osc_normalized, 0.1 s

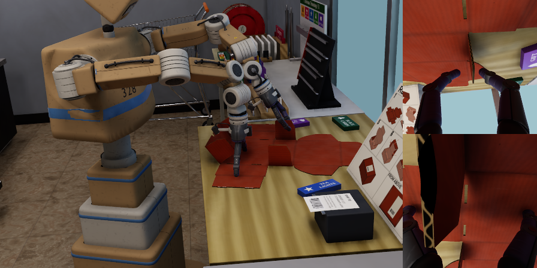R 464 -55 -4, 1 0 -100, -7 100 0, 126, tips 0 -101 126, 0 103 128. L 590 170 59, 53 3 -85, -5 100 0, 36, tips 0 26 146, 0 -26 146. Base. Camera 807 -1560 669, -28 90 -34, 96 27 -7

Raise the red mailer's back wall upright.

[0.000, 0.000, 0.000, 0.000, 0.000, 0.000, -1.00, 0.000, 0.000, 0.000, 0.000, 0.000, 0.000, 0.000, 0.000, 0.000, 0.000, 0.000, 0.000, 0.56, 0.000, -0.010, 0.004, 0.000, 0.009, 0.003, 0.000, 0.000, 0.000]
